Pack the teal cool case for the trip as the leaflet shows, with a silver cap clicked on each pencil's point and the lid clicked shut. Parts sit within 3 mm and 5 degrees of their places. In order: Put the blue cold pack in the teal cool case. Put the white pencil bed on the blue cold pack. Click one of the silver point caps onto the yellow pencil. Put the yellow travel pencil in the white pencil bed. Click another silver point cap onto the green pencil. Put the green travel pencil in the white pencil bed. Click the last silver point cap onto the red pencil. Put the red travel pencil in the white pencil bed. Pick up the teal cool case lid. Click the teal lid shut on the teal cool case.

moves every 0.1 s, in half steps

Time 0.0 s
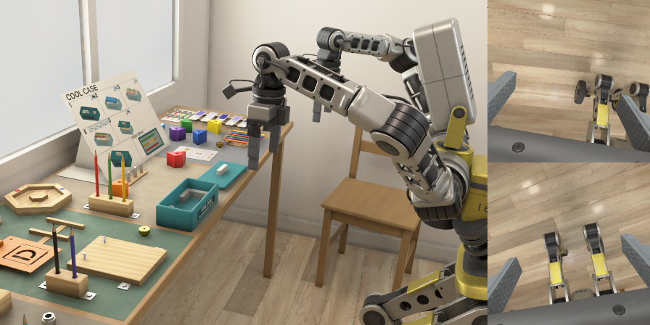C522 R563603611500600500541500591110e626561643 L516602512500600500541500591110e576570478

hold
R500496500 L500496500
R500486500e500486500 L500486500e500486500
R500472500e500470500 L500472500e500472500
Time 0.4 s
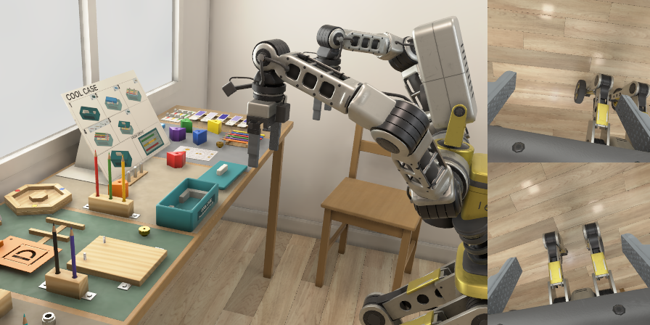C522 R563601611500600500541500591110e626560643 L516599512500600500541500591110e576569478

R500460500e500460500 L500462500e500462500
R500452500e499458497 L500452500e501456503
R500450500e499458497 L500450500e500454504
R500456500e500460500 L500456500e499458502
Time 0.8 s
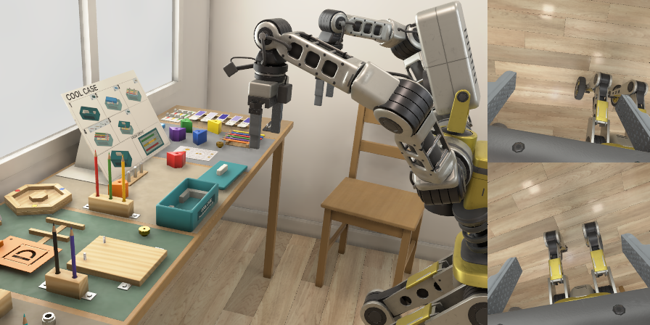C522 R563590611500600500541500591110e626551643 L516589512500600500541500591110e576560479

R500462500e500460500 L500460500e500460500
R500462500e500460500 L500462500e500460500
R500460500e500460500 L500460500e500460500
R500462500e500460500 L500462500e500460500
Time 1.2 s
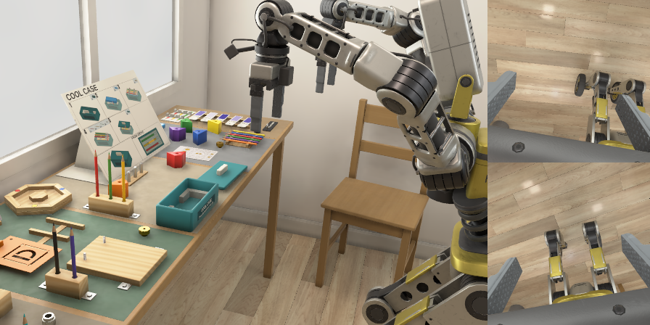C522 R563582611500600500541500591110e626542643 L516580512500600500541500591110e576551479

R500460500e500460500 L500460500e500460500
R500460500e500460500 L500460500e500460500
R500460500e500460500 L500460500e500460500
R500462500e500460500 L500462500e500462500
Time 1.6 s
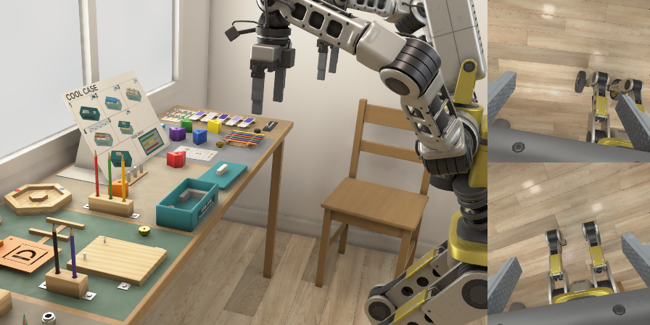C522 R563573611500600500541500591110e626533643 L516571512500600500541500591110e576542479

R500466500e499462502 L500466500e499464497
R500478500e500466504 L500478500e500468493
R500490500
R500498500 L500498500
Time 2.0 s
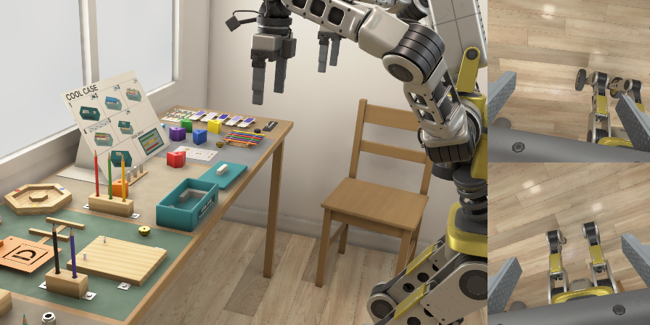C522 R563569611500600500541500591110e626526643 L516567512500600500541500591110e576535478

hold
hold
hold
hold
L500500496500498500500
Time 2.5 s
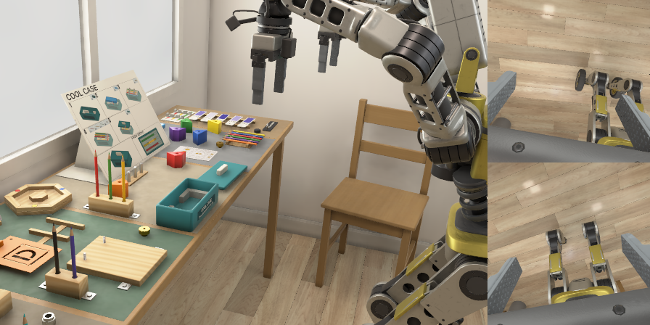C522 R563569611500600500541500591110e626527643 L516567512500600500541500591110e576536478

L502502489503494499500
L503504479506490501500
L506506471511484502500
L508510463515480502500e522516460
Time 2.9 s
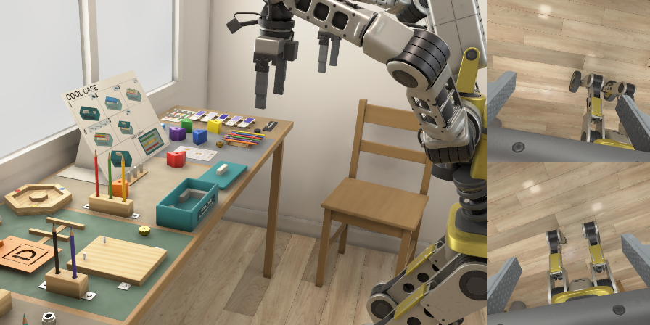C522 R563569611500600500541500591110e626527643 L517568508499600505534496594110e577538474

L510518460519476500500e526522453
L513526459522472499500e525532447
L514532462525470497500e527544444
L514540469529470494500e525554443
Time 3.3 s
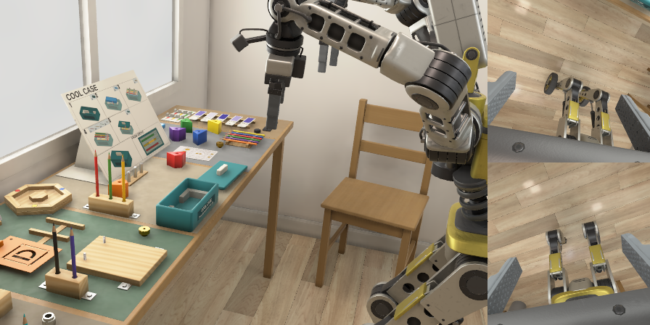C522 R563569611500600500541500591110e626527643 L520573499497598521514480597110e584545462

L516548481531472491500e521564445
L515552498535474488500e515574451
L514556515537476485500e509582459
L516560531535480481500e499586467
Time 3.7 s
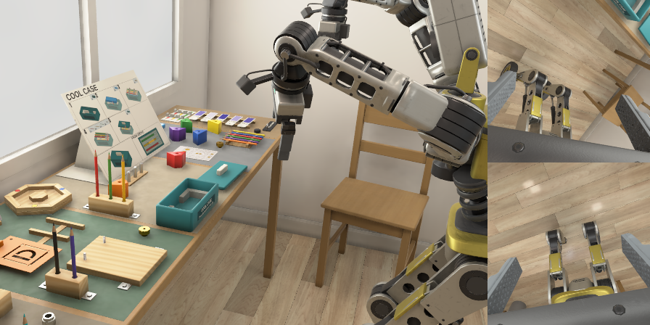C522 R563569611500600500541500591110e626527643 L523585498499589546491454589110e587561451

L521568536526486476500e490588478
L523578535512490472500e481590489
L524582542501496471500e470586503
L525574555498502473500e462580512
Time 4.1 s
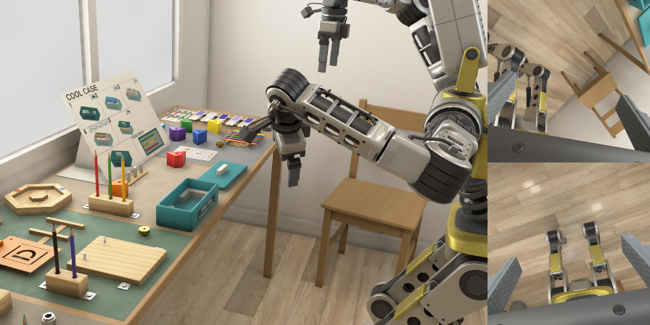C522 R563569611500600500541500591110e626527643 L528601507512582556474448581110e583581448

Re499498502 L529566564494504475500e456572523
L528552573491508480500e455560529
L526540577489510487500e450548537
L527530572487512490500e449536542
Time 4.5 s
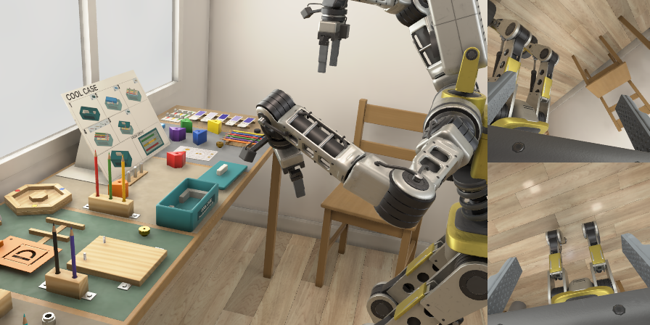C522 R563569611500600500541500591110e626527643 L534613522527582550471458586110e573595455

L525522567487512494500e455524540
L523516558488510497500e461518537
L519510549488510500500e464512537
L516506540490508501500e473508530
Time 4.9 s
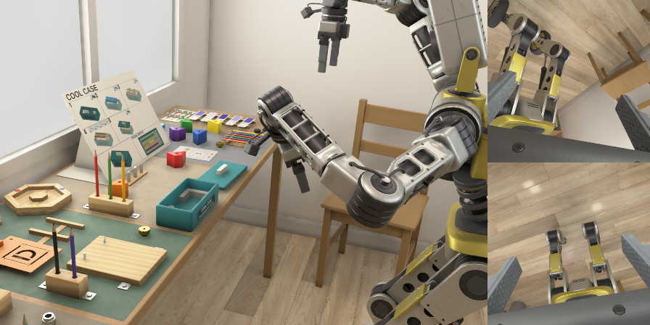C522 R563569611500600500541500591110e626527643 L539617536533586539478467592110e563599464

L514504532492506502500e479502523
L509504520495504501500
L505500510
hold
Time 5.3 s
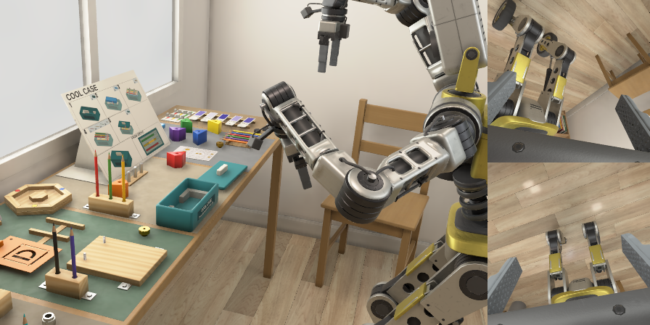C522 R563569611500600500541500591110e626527643 L541618540534588534481471594110e560599468

hold
hold
B501500499
L500500500499500502500 B505500494
B513500486
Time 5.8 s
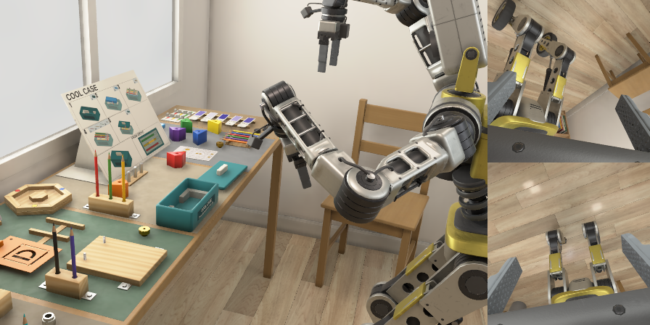C522 R563568612500600500542500591110e626527644 L541618541533588533482471594110e559599469

B522500476
L496502502 B530499466
L498502503 B537498458
B545498450
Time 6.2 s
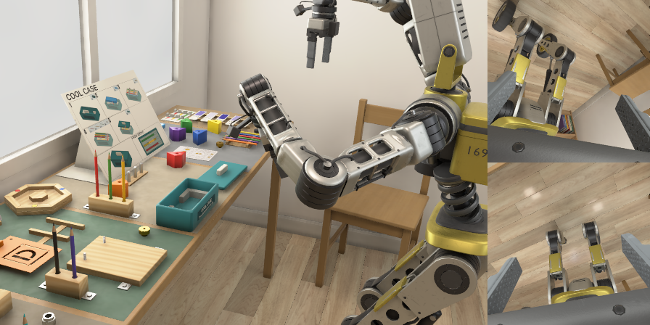C522 R557568626500600500550500586110e623527651 L528618558536588530491471595110e539599484

B551498443
R498502503 B556497437
L499500502500502500500 B561496432
B565495427
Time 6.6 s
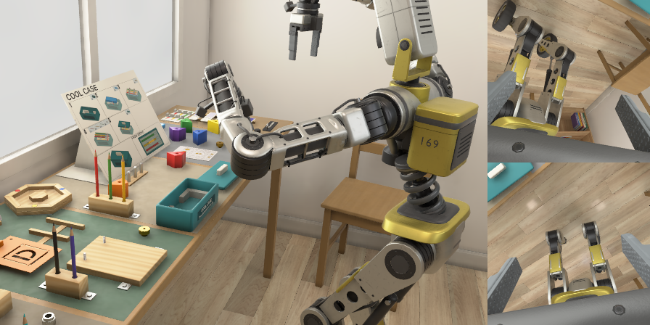C522 R550569654500600500566500575110e620527667 L509618594541588522510471595110e505599519

B567495424
R502500501 B568495423
B568495423
B568495424
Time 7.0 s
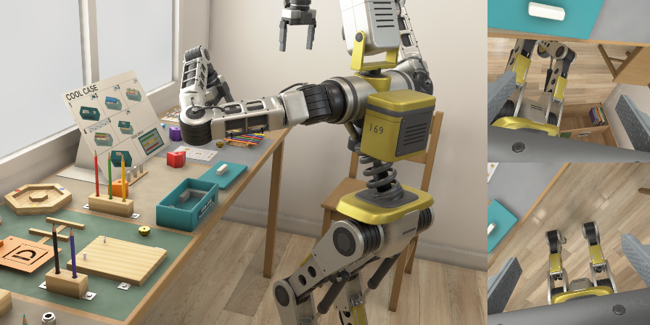C522 R549569691500600500582500558110e620527687 L494618642546588512533471590110e473599570

B566495425
B563496428
B559496433
B554497439
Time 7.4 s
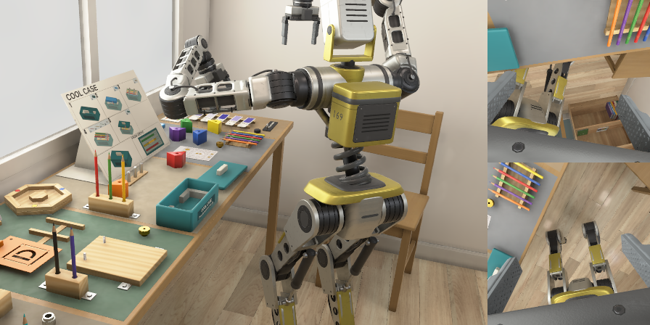C522 R556569725500600500592500538110e624527705 L492618689547588501552471581110e455600624

B549497445
B543498452
B535499460
B527500469
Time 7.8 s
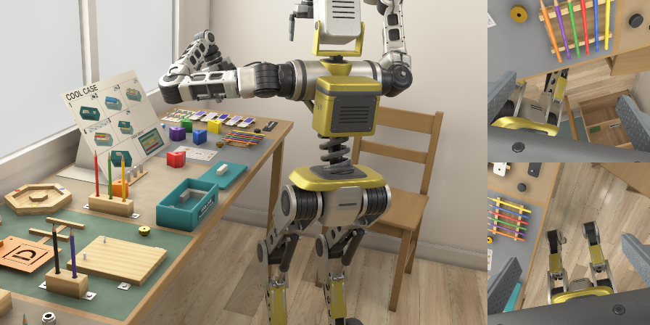C522 R565569747500600500597500524110e630527717 L496618721547588494563472572110e450600662

R498498496 L500498496 B519500478
B511500487
L499500497500498500500
hold
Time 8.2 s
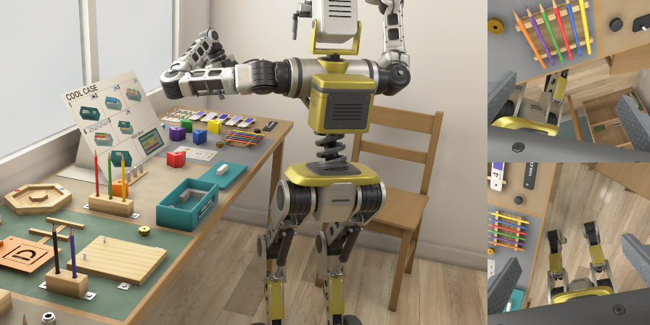C522 R568569753500600500598500519110e631527720 L499618730546588492566472569110e450599673

hold
hold
hold
hold
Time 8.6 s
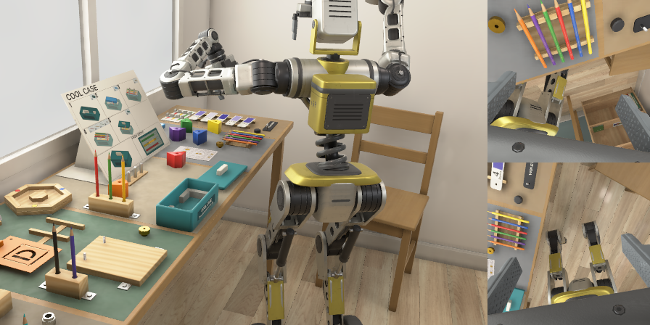C522 R568569752500600500598500519110e631527720 L499618729546588492566472570110e450599672

L483506506496488502460
L463514511494474506500
L447522515493462508500
L436526517490454508500
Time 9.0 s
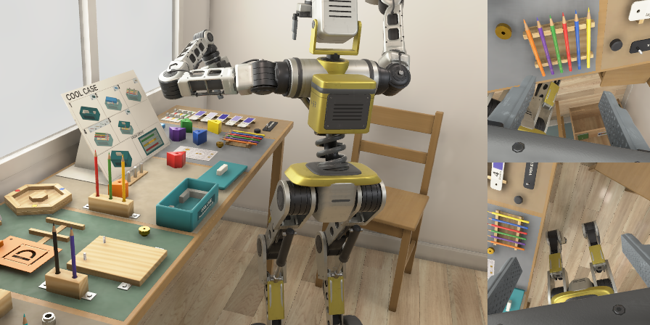C522 R568569752500600500598500519110e631527720 L491621732544590497554476581070e449598669

L429528521489450510500
L428528522488448512500
L427528521488448512500
L427528521489448510500
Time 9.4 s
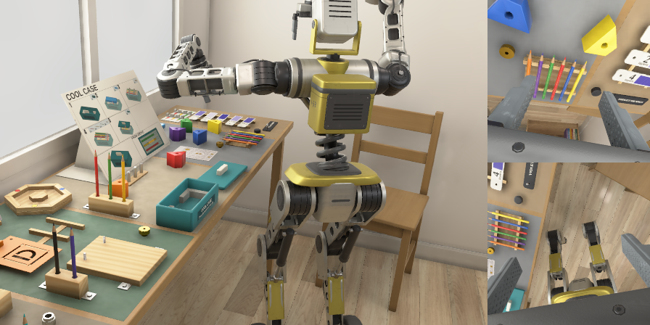C522 R568569752500600500598500519110e631527720 L476627736537593505519488597070e448597665

L428528519489448510500
L428530519488448512500
L428530519488448512500
L428528519489448510500
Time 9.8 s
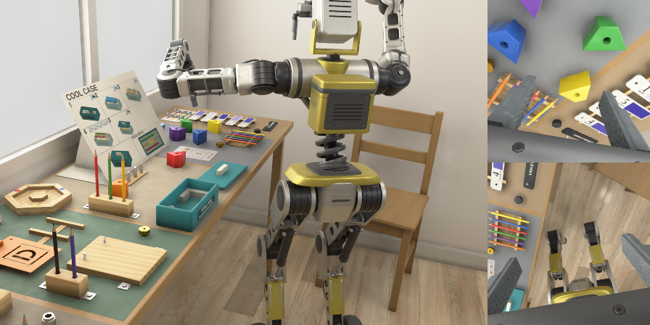C522 R568569752500600500598500519110e631527720 L459634741527596509480497598070e448598666

L426528518488448512500
L426528518488450512500
L429526518490450513500
L429528518490448513500
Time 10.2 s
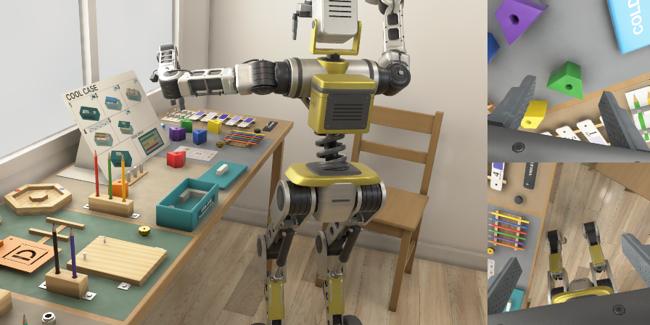C522 R568569753500600500598500519110e631527720 L443640745515599508444501583070e449599671

L427528517489448510500
L427528517489450510500
L431526517489452510500
L437522516491456511500
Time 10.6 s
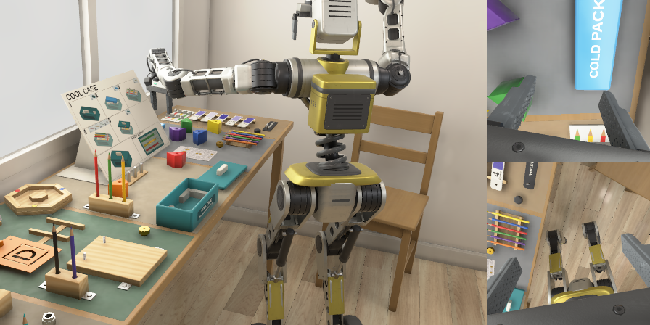C522 R568569752500600500598500519110e631527720 L427646748505600504416503555070e452600681

L452516511492464509500
L467512508494476506500
L483506506498488503500
L495502501
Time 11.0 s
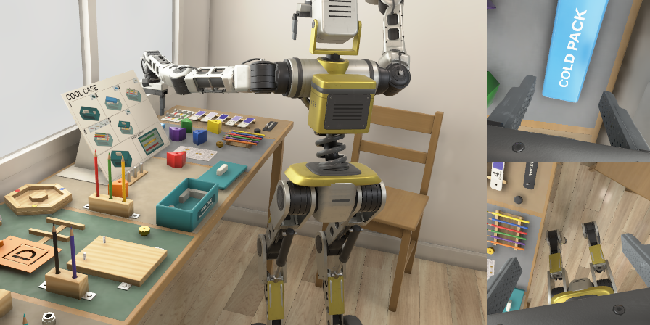C522 R568569753500600500598500519110e631527720 L419649750501600500407501537070e456599689

hold
hold
L504526498
L506552494
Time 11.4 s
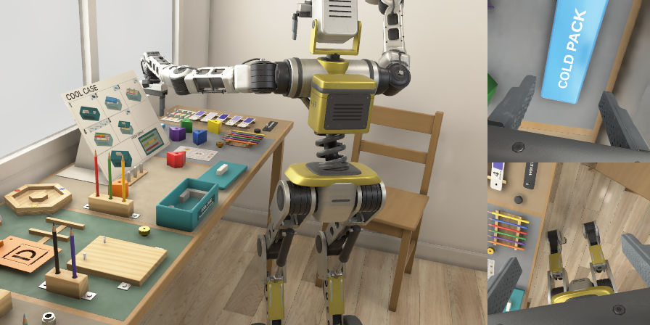C522 R568569752500600500598500519110e631527720 L420651750500600500407500537070e456600688

L503560495501502503500
L502550497e498514492
L501528498500500500500
L500508500
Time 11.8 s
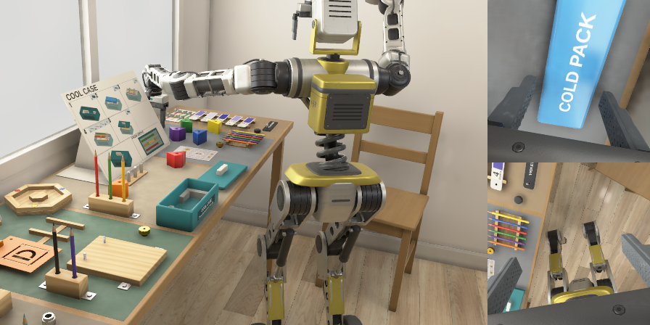C522 R568569752500600500598500519110e631527720 L420661749499600500407499537070e456604686

hold
hold
L500500500500500500460
L500500500500500500460
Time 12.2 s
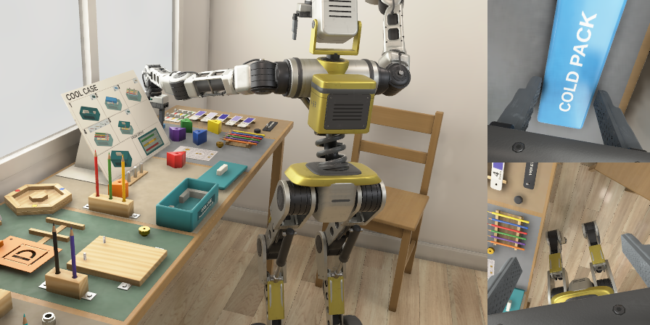C522 R568569752500600500598500519110e631527720 L420662749500600500407500537055e456604686

L500500500500500500460
L500500500500500500490
L500500500500500500490
L500500500500500500490
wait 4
L500472500
L500442500
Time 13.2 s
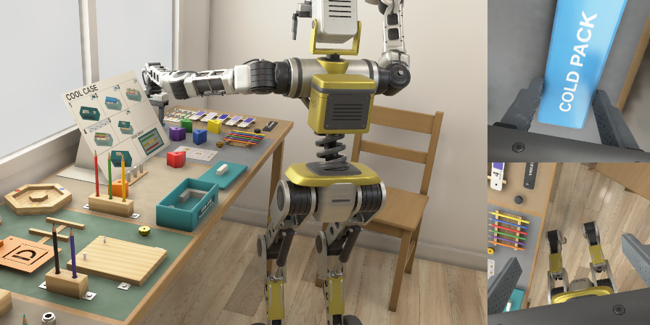C522 R568569753500600500598500519110e631527720 L420657749500600500407500537055e456603686

L503420499
L512412500500504500500
L535416496498514499500
L566430491496524500500
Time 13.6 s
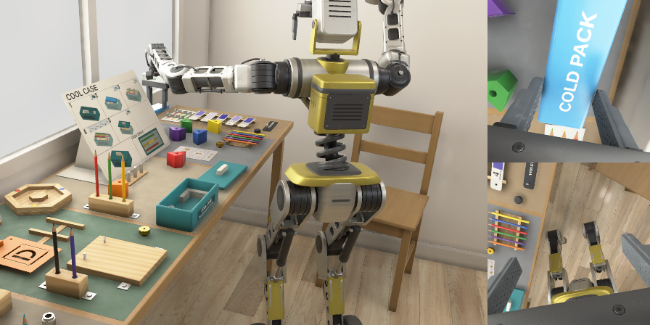C522 R568569753500600500598500519110e631527720 L426639748500600500410500544055e453598684

L590448482494532499500
L604466474493538496500e487496464
L604486455493544496500
L599506436492546498500
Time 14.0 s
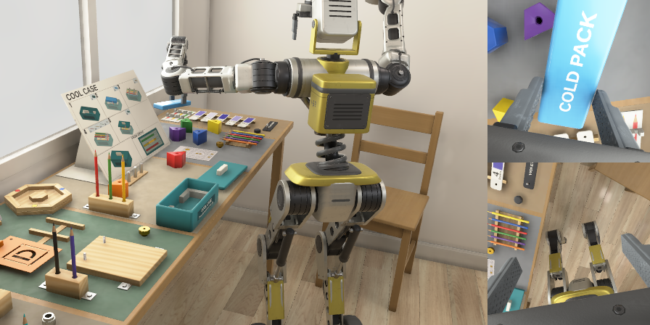C522 R568569753500600500598500519110e631526720 L447633741499600495427503569055e450597675

L592522425490544497500
L583530419490542497500
L577530423493540496500
L569528427493538496500
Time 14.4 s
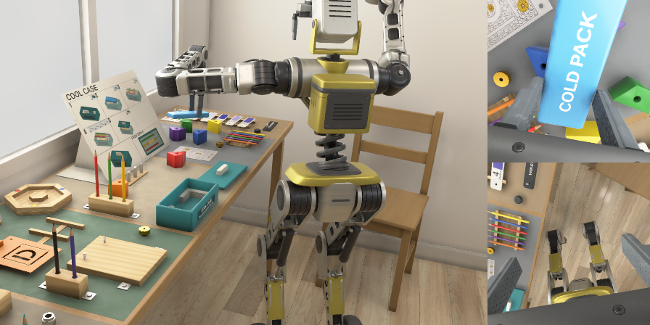C522 R568569752500600500598500519110e631527720 L465639724498600491452507588055e447596661

L556522442493530496500
L540516461495520497500
L522510478498510499500
L507504492500504500500
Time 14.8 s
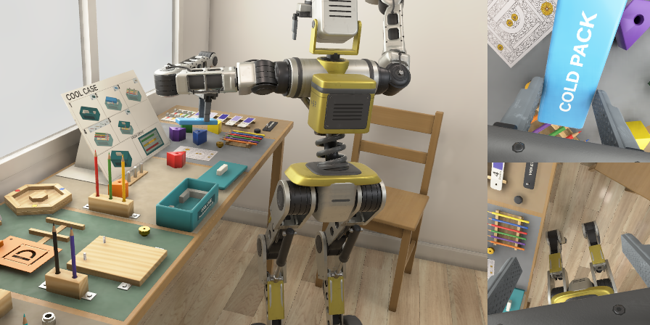C522 R568569752500600500598500519110e631527720 L472642716498599488464510593055e447594656

hold
hold
B499500502
B496500509
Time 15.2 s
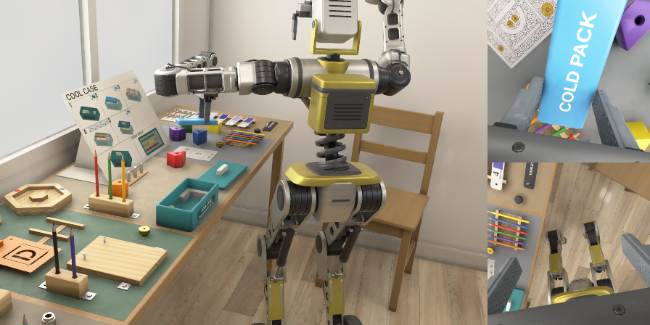C522 R568569752500600500598500520110e631527720 L472642715498599488464510593055e447594656

B493500520
B489500530
R498500499 L499498497 B485499539
L499498497 B482499548
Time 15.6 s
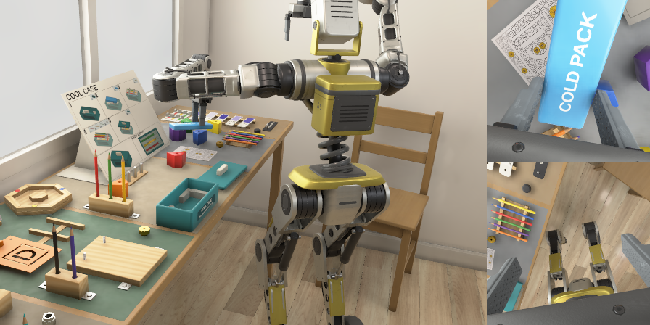C522 R559569746500600500596500530110e626527720 L467642699499599488455510589055e448594640

B480499556
R498500499 L498500499 B478499562
B475498568
B473498573
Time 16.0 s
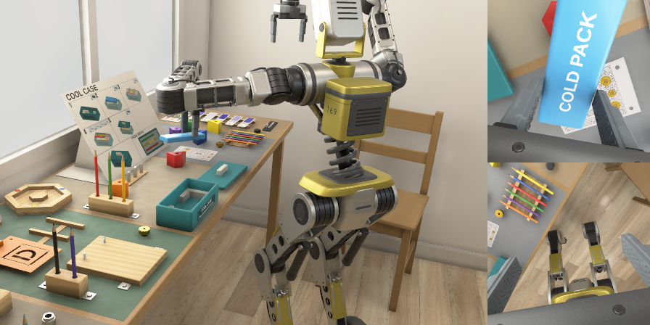C522 R543569730500600500588500548110e615527718 L463642666502599488438510578055e455594606

L501498498 B472498576
B472498578
R500500500 B472498578
B472498577
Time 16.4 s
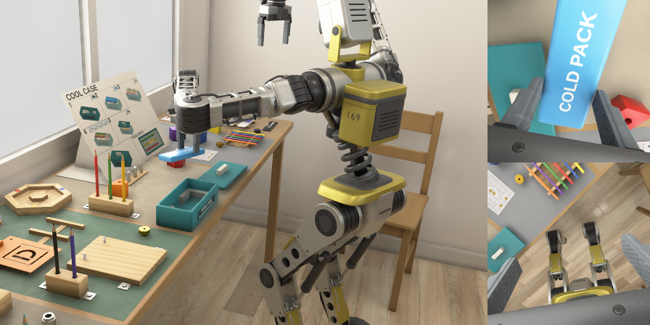C522 R530569707500600500574500567110e602527713 L467642626504599489421510561055e474594566

B473498575
B474498572
B476498567
B478499560
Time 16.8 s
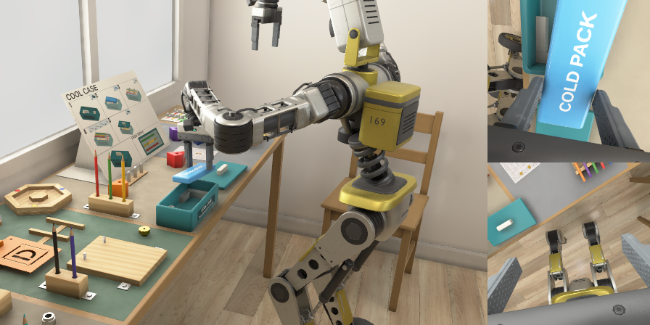C522 R522569685500600500558500582110e591527706 L478642592507599490410510542055e499594534

B481499553
B484499546
B487500537
R501500503 B490500527
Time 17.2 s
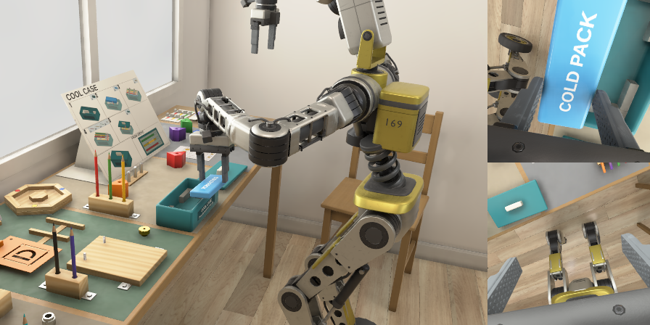C522 R520569671500600500546500589110e585527700 L489642573508599491405510530055e519594517

L499500502 B494500517
R501500503 L500500504 B497500507
hold
hold
